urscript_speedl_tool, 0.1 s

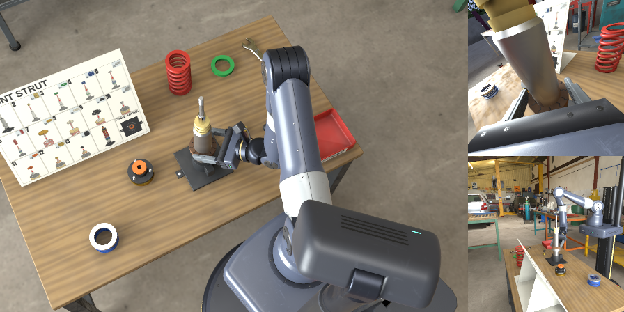R -37 1441 652, -89 37 27, 29 0 96, 74. Base. Camera 1584, 3 92 39, 100 -4 0

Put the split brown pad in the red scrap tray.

speedl(in_tool([0.059, -0.003, -0.028, 0.00, 0.00, 0.00]), a=5)
rq_move(93)
set_base([0.000, 0.000, 0.00])
